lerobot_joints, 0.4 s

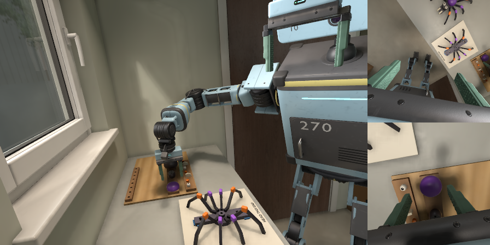R joints 76 85 -64 103 84 -78 -35, 405 -514 849, 0 1 -100, 80 -61 -1, 72. L joints 148 0 -75 65 -64 115 -104, 430 -33 1272, 0 0 -100, 0 -100 0, 110. Torso joints 418. Base. Camera 888 70 1290, -69 -68 -27, -67 73 -12
{"right_j1.pos": 76.0, "right_j2.pos": 85.0, "right_j3.pos": -64.0, "right_j4.pos": 103.3, "right_j5.pos": 84.3, "right_j6.pos": -77.8, "right_j7.pos": -34.6, "right_grip.pos": 65, "left_j1.pos": 147.9, "left_j2.pos": 0.0, "left_j3.pos": -74.5, "left_j4.pos": 65.2, "left_j5.pos": -64.2, "left_j6.pos": 115.5, "left_j7.pos": -104.3, "left_grip.pos": 100, "t1.pos": 418.1, "forward.pos": 0.0, "left.pos": 0.0, "turn_left.pos": 0.0}

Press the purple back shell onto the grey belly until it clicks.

{"right_j1.pos": 74.0, "right_j2.pos": 84.7, "right_j3.pos": -65.1, "right_j4.pos": 101.6, "right_j5.pos": 83.5, "right_j6.pos": -74.9, "right_j7.pos": -31.7, "right_grip.pos": 65, "left_j1.pos": 147.9, "left_j2.pos": 0.0, "left_j3.pos": -74.6, "left_j4.pos": 65.1, "left_j5.pos": -64.2, "left_j6.pos": 115.5, "left_j7.pos": -104.3, "left_grip.pos": 100, "t1.pos": 418.1, "forward.pos": 0.0, "left.pos": 0.0, "turn_left.pos": 0.0}
